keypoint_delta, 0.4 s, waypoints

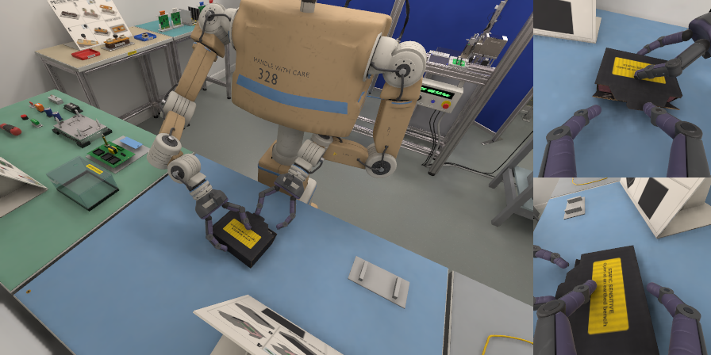R -52 641 420, 60 67 -44, -69 16 -70, 73, tips 0 -45 146, 0 44 146. L 46 644 492, -51 63 -59, -84 -21 50, 61, tips 0 39 146, 0 -38 146. Base. Camera 682, 4 69 72, 100 -6 0

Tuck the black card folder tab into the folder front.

R502505502496505500496501500t500501500 L492516506508509494515485482t500500500i500500501 B500500500
